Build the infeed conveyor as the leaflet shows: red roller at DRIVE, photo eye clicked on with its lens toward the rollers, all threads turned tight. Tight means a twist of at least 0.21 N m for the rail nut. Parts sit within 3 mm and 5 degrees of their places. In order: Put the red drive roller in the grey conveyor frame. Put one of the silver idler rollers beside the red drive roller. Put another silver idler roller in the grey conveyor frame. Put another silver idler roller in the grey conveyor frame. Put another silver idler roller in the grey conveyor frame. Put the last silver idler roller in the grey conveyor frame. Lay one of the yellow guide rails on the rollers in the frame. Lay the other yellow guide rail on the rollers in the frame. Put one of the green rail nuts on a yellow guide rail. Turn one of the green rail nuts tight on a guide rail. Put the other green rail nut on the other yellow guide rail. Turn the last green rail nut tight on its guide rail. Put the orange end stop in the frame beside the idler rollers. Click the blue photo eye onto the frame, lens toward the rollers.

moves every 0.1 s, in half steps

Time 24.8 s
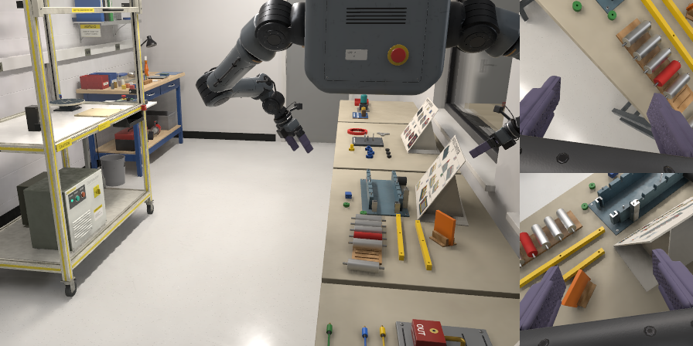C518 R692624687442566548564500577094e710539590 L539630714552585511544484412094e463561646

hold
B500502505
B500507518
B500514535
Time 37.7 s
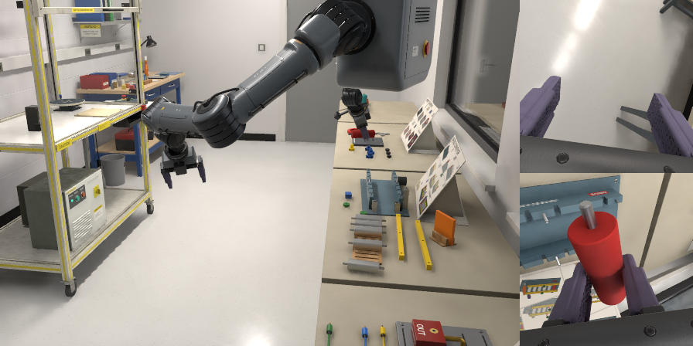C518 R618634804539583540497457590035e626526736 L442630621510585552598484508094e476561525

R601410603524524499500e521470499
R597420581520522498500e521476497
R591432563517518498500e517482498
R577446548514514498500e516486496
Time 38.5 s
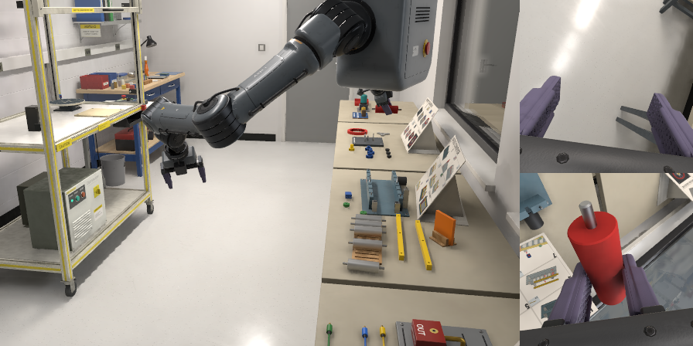C518 R646613825548574546513442580035e633519735 L442630621510585552598484508094e476561525

hold
hold
hold
R500504500 L500504500
R500512500e499512501 L500512500e500514500
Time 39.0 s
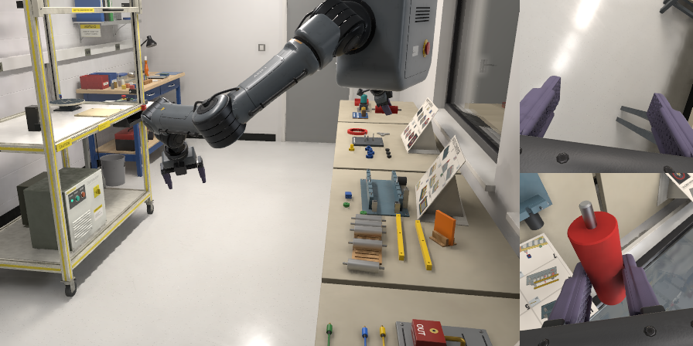C518 R646614824549574546513442580035e632519735 L442630621510585552598484508094e477561525

R500522500e500524500 L500524500e500526500
R500530500e500534500 L501534501e500534500
R500538500e497538500 L500540500e500538500
R499548501e493544501 L500548500e501542501
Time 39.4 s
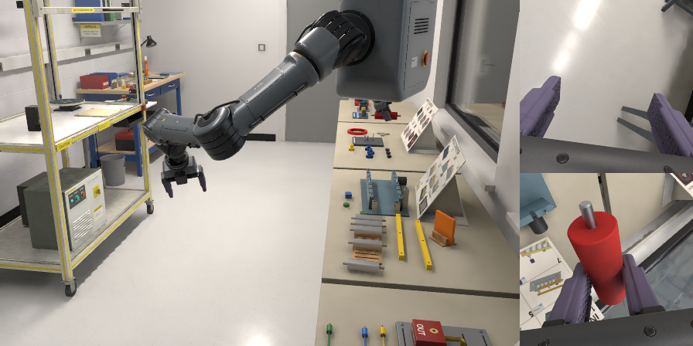C518 R645622824548574546513442580035e632526735 L442639621510585552598484508094e477568525

R500548500e493544501 L500548500e501542501
R500540500e499540501 L501542501e500540500
R500536500e503540500 L501538501e499540499
R500538500e503542500 L500538500e500542500
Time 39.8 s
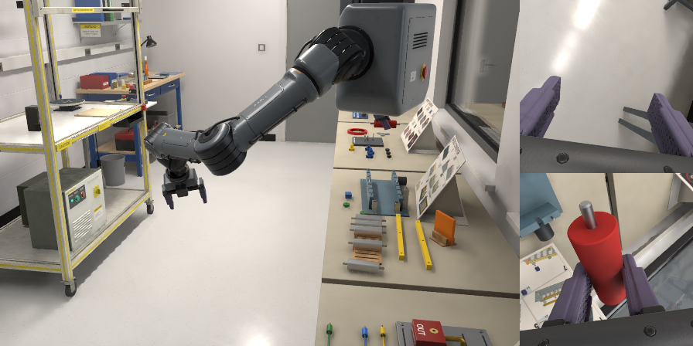C518 R646632824549574546513442580035e631535735 L442648621510585552598484508094e477577525

R500540500e500542500 L499542499e500542500
R500542500e500542500 L500544500e500542500
R500538500e501542499 L500540500e500540500
R501536499e501538499 L500536500e500538500
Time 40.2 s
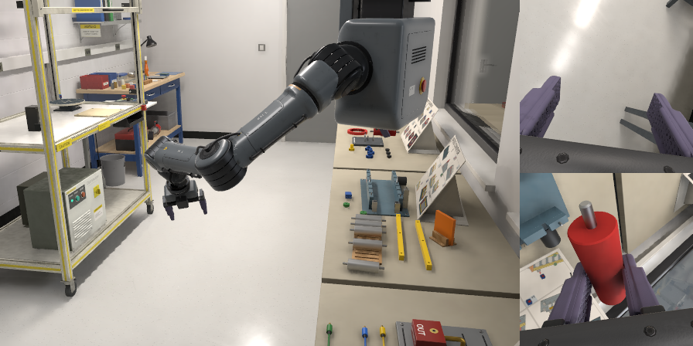C518 R646641824549574546513442580035e631544735 L442657621510585552598484508094e477586525

R500538500e499538501 L501538501e500538500
R499538501e499540501 L501540501e500540500
R500538500e500542500 L500540500e500540500
R500536500e501540499 L500536500e500538500
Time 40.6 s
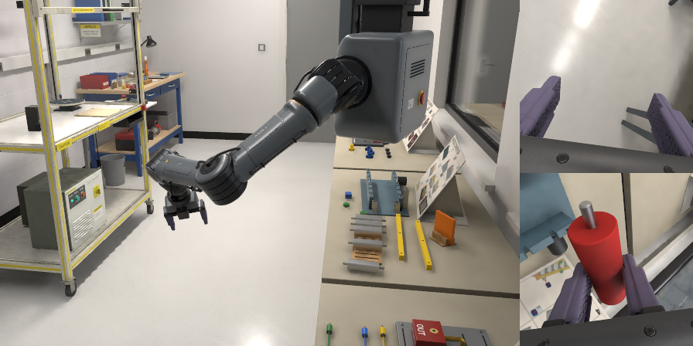C518 R646650824549574546513442580035e631553735 L442666621510585552598484508094e477595525

R501536501e500538500 L500538500e500538500
R501536501e500538500 L499538501e500538500
R500536500e500538500 L500538500e500538500
R500534500e501536499 L500534500e499536499
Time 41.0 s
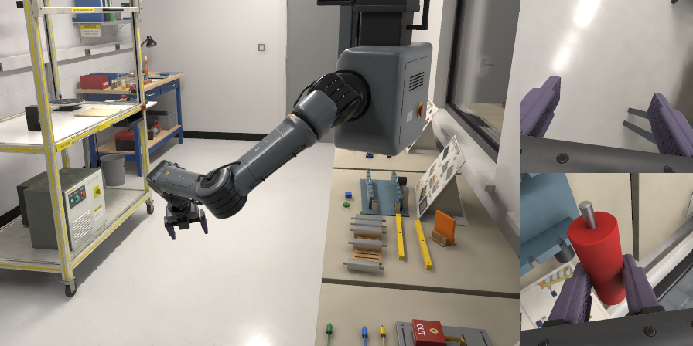C518 R646658824549574546513442580035e631561735 L442674621510585552598484508094e477603525

R499536501e500538500 L500538500e499538499
R500540500e500542500 L501542501e500542500
R500538500e501542499 L501540501e500542500
R500530500e507538499 L500532500e499538499
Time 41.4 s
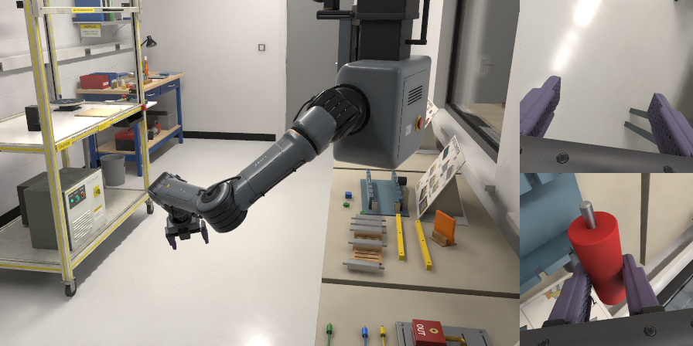C518 R646666824549574546513442580035e631570735 L442683621510585552598484508094e477612525

R500520500e509528497 L499520501e497530497
R500510500e503516500 L499510501
hold
hold
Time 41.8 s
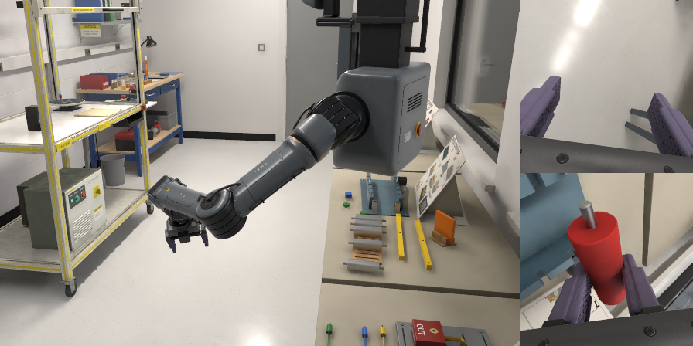C518 R646668824549574546513442580035e633574735 L442685621510585552598484508094e476616525

hold
hold
hold
E492497
E471488
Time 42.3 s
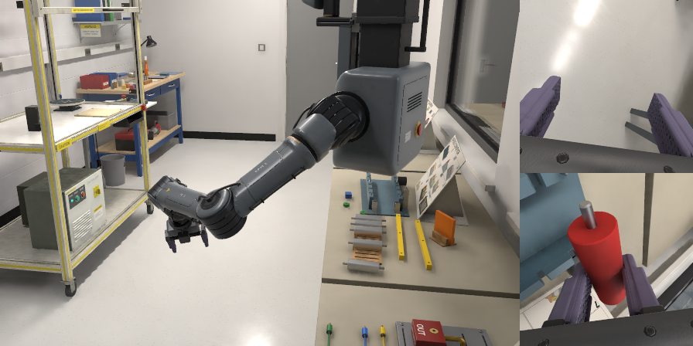C518 R646668824549574546513442580035e632574735 L442685621510585552598484508094e476616525

E441476
E408462
E380451
E361443
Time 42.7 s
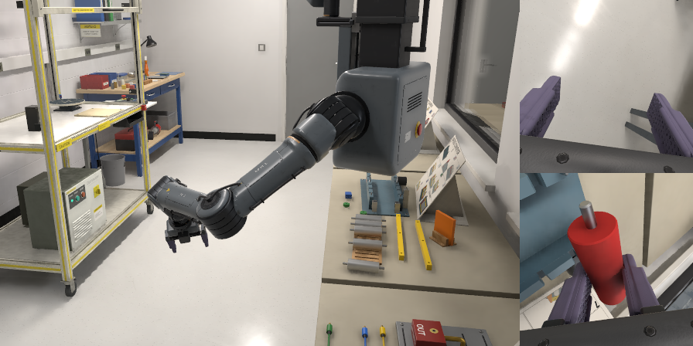C518 R646668824549574546513442580035e632574735 L442685621510585552598484508094e476616525

E351439
E352439
E364444
E385453
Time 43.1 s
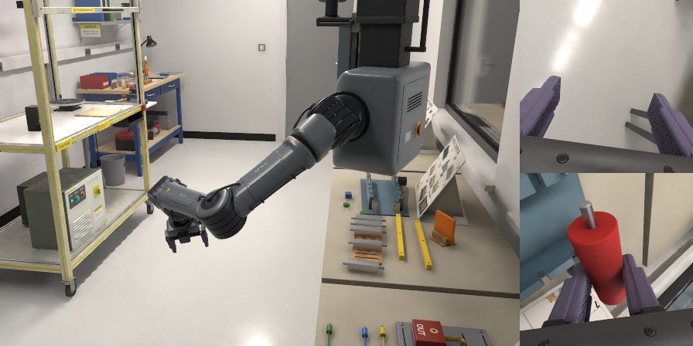C518 R646668824549574546513442580035e632574735 L442685621510585552598484508094e476616525

E415465
E450479
hold
hold
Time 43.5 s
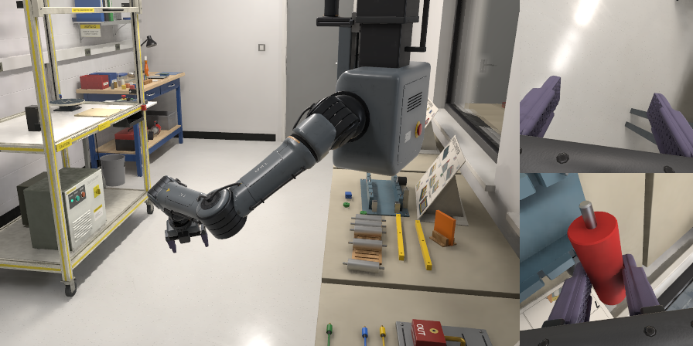C518 R646668824549574546513442580035e632574735 L442685621510585552598484508094e476616525

hold
hold
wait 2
R500514500502500499500
R501530502
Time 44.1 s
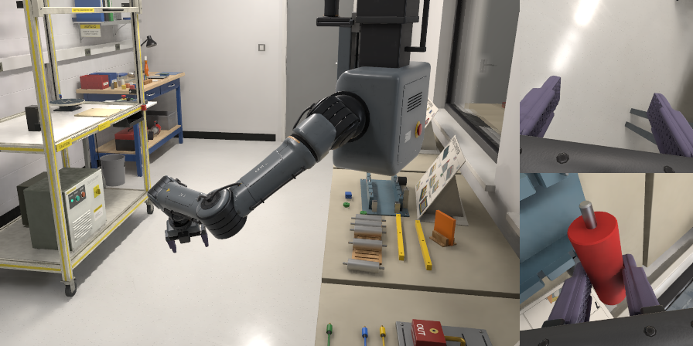C518 R646669824549574546513441580035e632575735 L442685621510585552598484508094e476616525

R500544500
R500550500
R500548500500502500500
R498538501
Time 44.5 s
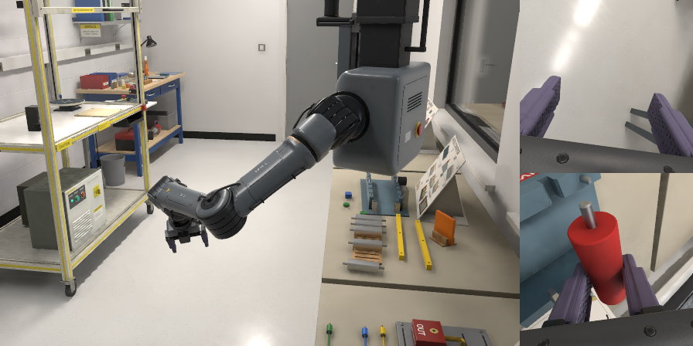C518 R646680824549574546513441580035e624581736 L442685621510585552598484508094e476616525

R498528501
R500518500
R500508500
hold
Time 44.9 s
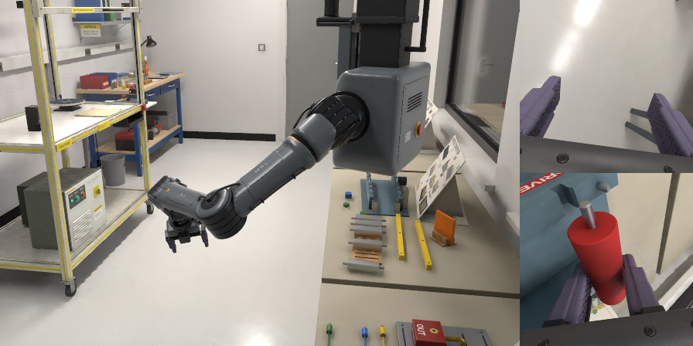C518 R646685824549574546514441580035e621585736 L442685621510585552598484508094e476616525

hold
R498500501
R498504501500498500500
R498512501
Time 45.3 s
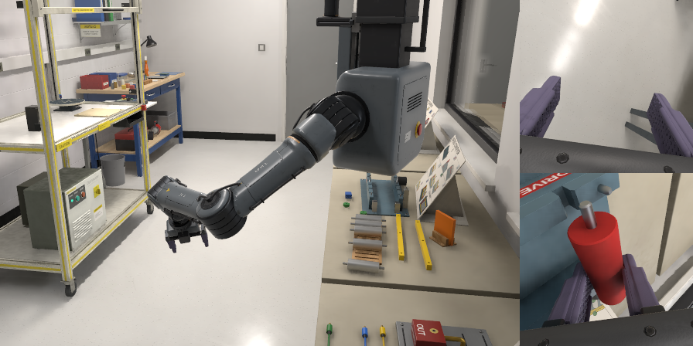C518 R645686825549574546513441580035e620585736 L442685621510585552598484508094e476616525

R500520500
R500524500
R501526502
R501524502
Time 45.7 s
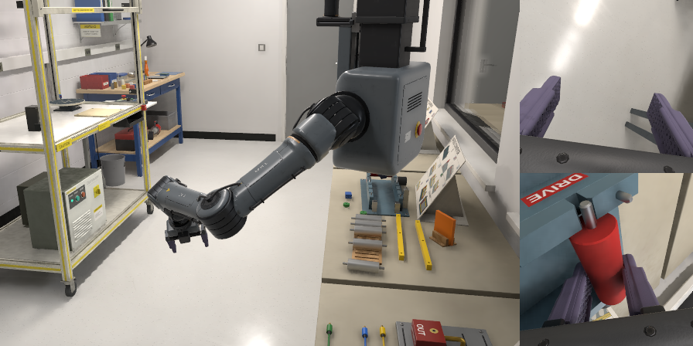C518 R645691825549574546513441580035e617591735 L442685621510585552598484508094e476616525

R500522500
R501518502
hold
hold
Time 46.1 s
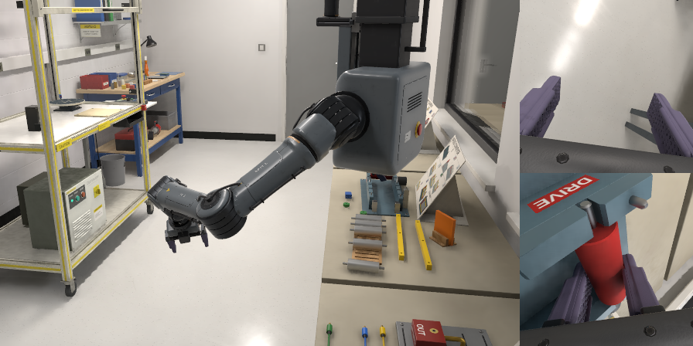C518 R645694824549574546513441580035e614595734 L442685621510585552598484508094e476616525

hold
R500498500
hold
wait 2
R500500500500500500510
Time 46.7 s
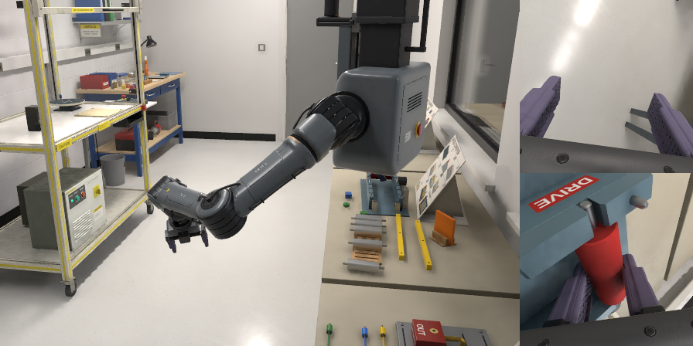C518 R645694824549574546513441580035e615595734 L442685621510585552598484508094e476616525

R501500502500500500508
hold
R500500500
hold
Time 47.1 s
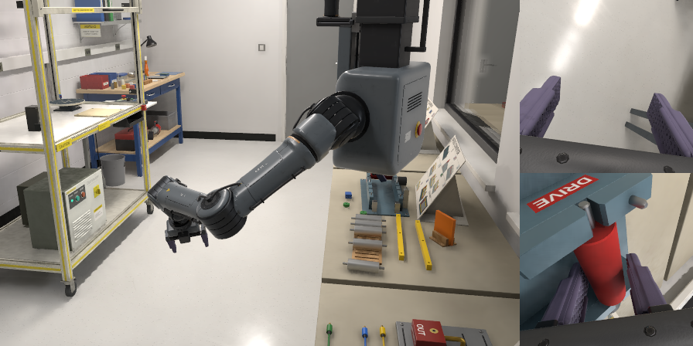C518 R645694824549574546513441580043e614595734 L442685621510585552598484508094e476616525

R499484498
R496462497
R496438497
R496422500
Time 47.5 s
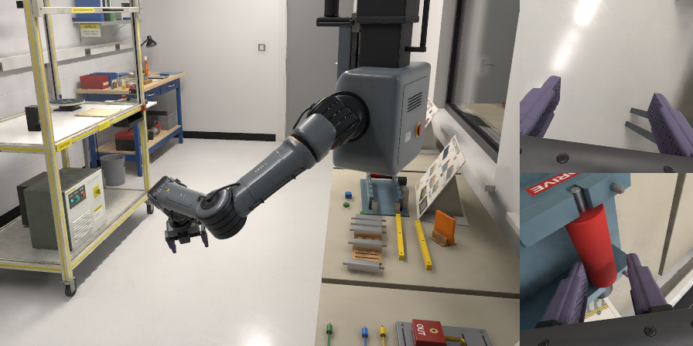C518 R645684823549574546513441580043e621585736 L442685621510585552598484508094e476616525

R496418504
R500428500
R501446497
R500464500
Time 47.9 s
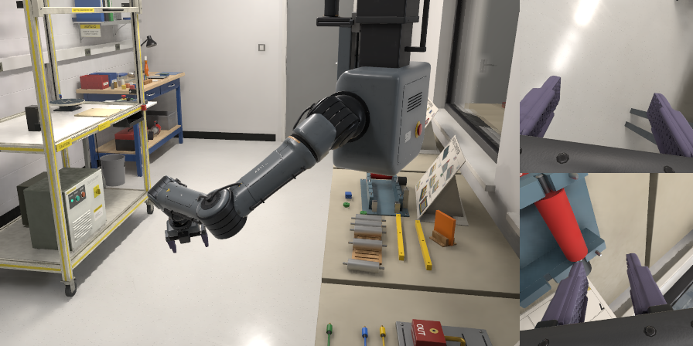C518 R644670823549574547513441580043e632575735 L442685621510585552598484508094e476616525

R500482500
hold
R500500500
hold
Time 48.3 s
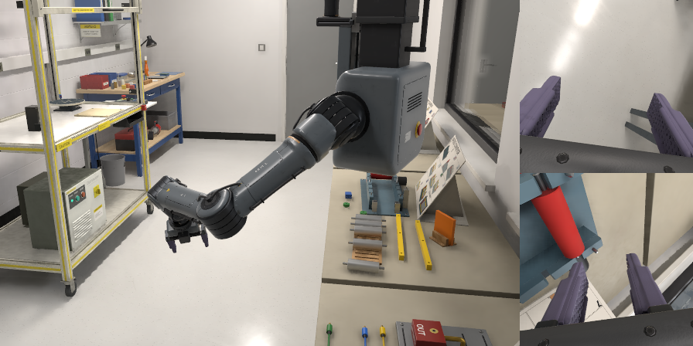C518 R644669823549574547513441580043e633574734 L442685621510585552598484508094e476616525

hold
B503502499
B510507495
B518513491
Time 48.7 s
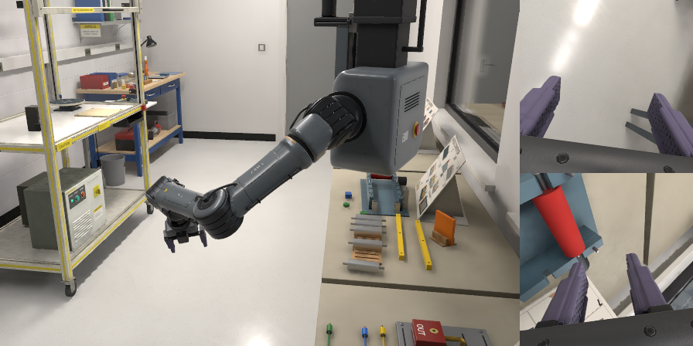C518 R644668822549574546514441580043e632574734 L439685622510585552598484507094e474616525

B527519488
B534525485
B540529481
B546532479
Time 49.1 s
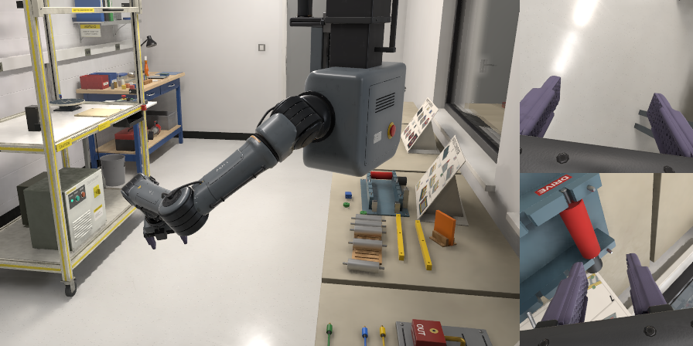C518 R636669818552574543518441579043e621574730 L421685628513585551599484502094e453616529

B550535477
B553537476
B554537475
B555538475
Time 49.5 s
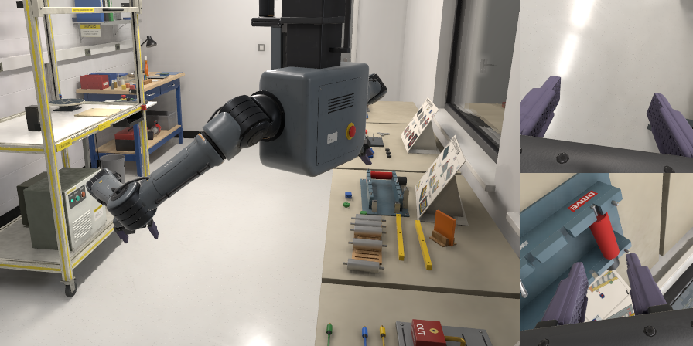C518 R623669812555574540524441577043e602574726 L395685639516585550599484495094e421616538

B554537475
B551536476
B548534478
B543530480
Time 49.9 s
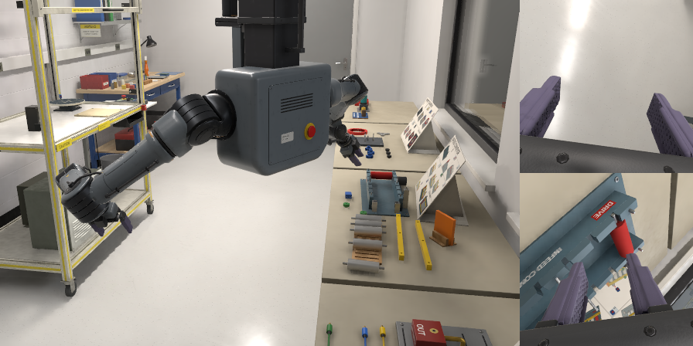C518 R611669807557574536529441576043e584574723 L371685651520585549598484488094e389616548

B537526483
B530521486
B523516489
B515511493
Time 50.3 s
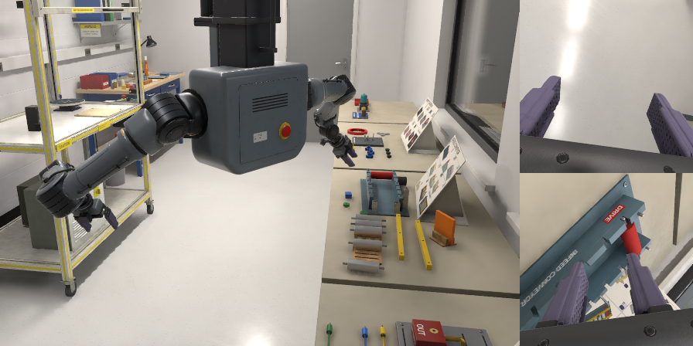C518 R605669805558574533532441574043e573574722 L359685658522585548597484484094e370616556

B507505497
B502503495
B502507486
B506514474
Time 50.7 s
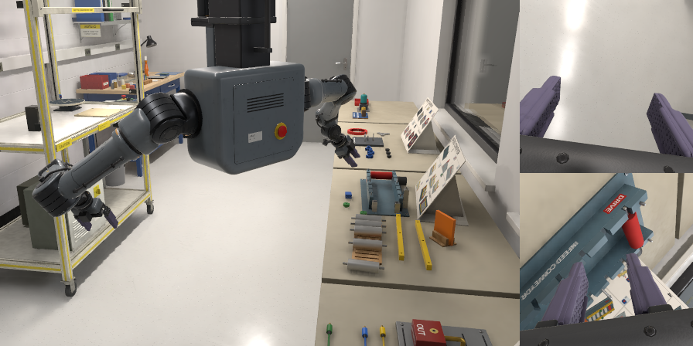C518 R609668801560574531534441573043e572574719 L358685662524585548597484481094e366616559

B510520463
B514526453
B516531444
B518534436
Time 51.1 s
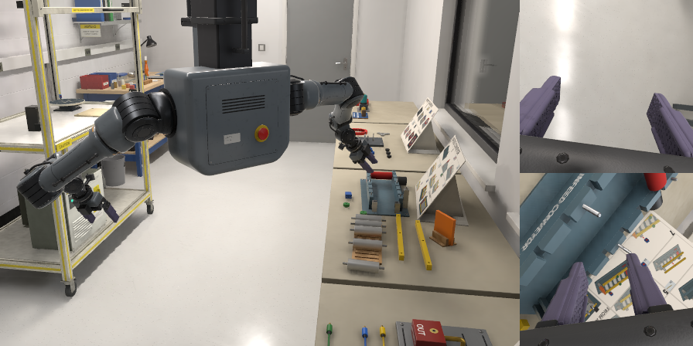C518 R624668776564574522545441567043e576574703 L356685677531585543593484466094e350616573

B520537430
B522539426
B522540424
B522540424
